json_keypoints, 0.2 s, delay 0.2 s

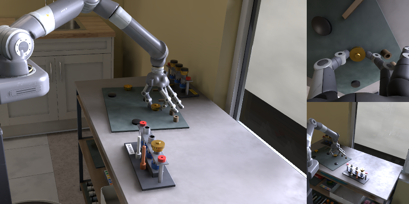R 695 -77 37, 1 -3 -100, 38 -92 3, 45, tips 0 -36 176, 30 124 158, 0 31 178, -30 124 158. Base. Camera -284 -1272 759, 57 71 -42, 80 -60 6
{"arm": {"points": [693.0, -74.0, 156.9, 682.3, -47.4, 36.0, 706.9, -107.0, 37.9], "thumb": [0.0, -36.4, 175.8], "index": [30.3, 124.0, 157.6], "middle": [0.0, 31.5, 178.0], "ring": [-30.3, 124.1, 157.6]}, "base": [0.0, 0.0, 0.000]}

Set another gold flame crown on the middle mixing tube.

{"arm": {"points": [689.9, -76.7, 174.8, 682.2, -57.9, 54.1, 700.6, -102.0, 55.5], "thumb": [0.0, -24.5, 173.6], "index": [30.3, 111.3, 167.7], "middle": [0.0, 16.6, 173.9], "ring": [-30.3, 111.3, 167.6]}, "base": [0.1, 0.0, 0.000]}
